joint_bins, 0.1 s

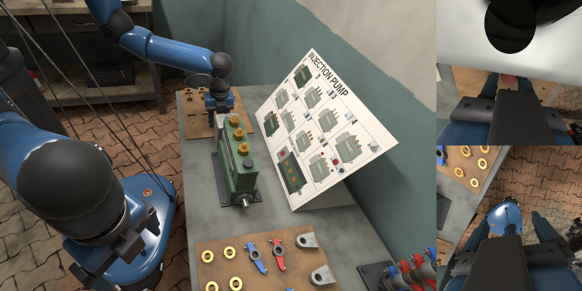R joints 30 -8 121 0 -113 0, 332 -360 181, 0 0 -100, -50 -87 0, 94. L joints -9 4 79 0 -83 -67, 452 156 24, 0 0 -100, -97 -23 0, 44. Torso joints 795. Base. Camera 476 -474 590, -2 67 -74, 100 7 3

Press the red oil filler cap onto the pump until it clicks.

128 128 128 128 128 128 255 128 128 128 128 128 128 64 128 128 128 128
